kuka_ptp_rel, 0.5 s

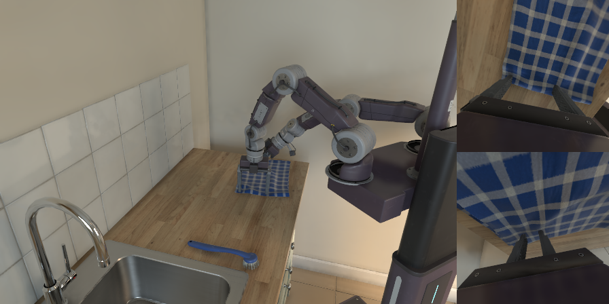R joints -30 81 47 54 18 -69, 606 206 20, 43 53 -73, -79 62 -1, 30. L joints 23 49 106 -1 23 123, 406 333 17, 1 1 -100, -58 -82 -2, 100. Torso joints 776. Camera -604 945 744, 81 -40 -43, -45 -89 -1

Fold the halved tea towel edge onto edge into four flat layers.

R: PTP_REL {A1 0.43, A2 0.18, A3 -1.18, A4 -1.91, A5 0.90, A6 1.74}
R: GRIP(29.9)
L: GRIP(100.1)
